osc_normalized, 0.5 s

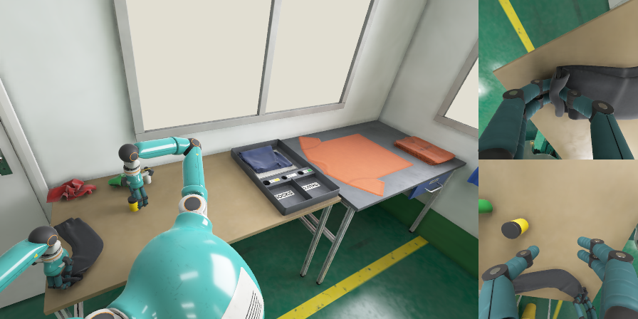R 370 -241 952, -1 0 -100, -89 46 1, 59, tips 0 -39 145, 12 37 147, -12 38 147. L 443 88 815, 0 -1 -100, 34 -94 1, 1, tips 0 8 141, 12 -11 145, -12 -11 144. Base. Camera -244 396 1727, 23 -80 -55, -94 -33 8

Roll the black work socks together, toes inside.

[0.000, 0.000, 0.000, 0.000, 0.000, 0.000, 0.05, 0.000, 0.000, 0.000, 0.000, 0.000, 0.000, 0.000, 0.000, 0.000, 0.009, -0.026, -0.004, 0.000, 0.000, 0.000, 1.00, 0.000, -0.011, -0.004, 0.000, 0.015, -0.007, 0.000, 0.010, -0.009, 0.000, 0.000, 0.000]
